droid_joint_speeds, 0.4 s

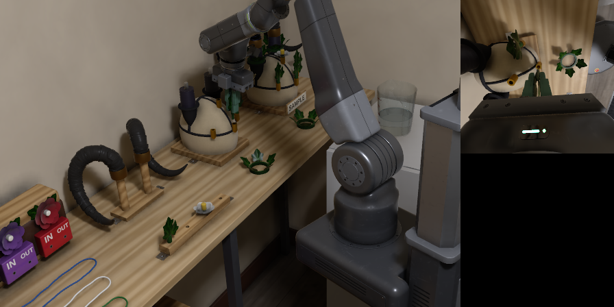R joints -3 33 85 1 56 -98, 574 -34 1025, 10 2 -99, -98 -19 -10, 10. Torso joints 492. Base. Camera -695 945 1796, 69 -52 -50, -64 -77 -8

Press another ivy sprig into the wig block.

[0.02, 0.03, 0.00, 0.00, -0.03, -0.03, 0.93, 0.000, 0.000, 0.000, 0.000]
